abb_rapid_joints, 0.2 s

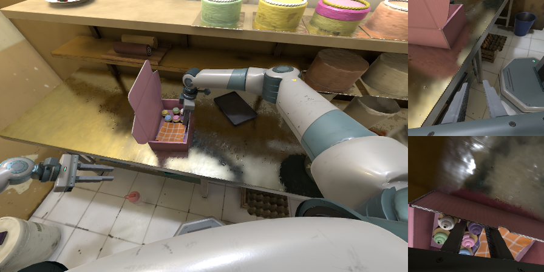R joints 77 17 -96 72 88 -65 -31, 697 -19 34, 2 23 -97, -100 9 0, 41. L joints 32 78 -63 109 -61 45 -80, 445 335 38, 10 -70 -70, -99 -14 0, 33. Torso joints 766. Base. Head -12 54. Camera 127 -12 661, 57 -12 -81, -20 -98 0
T_ROB_R: MoveAbsJ [77.3,17.2,-95.7,71.7,88.3,-65.3,-31.0], vmax, fine, tool0;
T_ROB_R: g_MoveTo 41.5;
T_ROB_L: MoveAbsJ [32.2,78.1,-62.8,109.1,-61.1,44.5,-79.6], vmax, fine, tool0;
T_ROB_L: g_MoveTo 33.3;
Set_torso [766.4];
Set_base [0.0,0.0,0.0];
Set_head [-11.5,54.3];

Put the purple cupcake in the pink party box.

T_ROB_R: MoveAbsJ [77.3,17.1,-95.7,71.6,88.3,-65.4,-31.0], vmax, fine, tool0;
T_ROB_R: g_MoveTo 50.5;
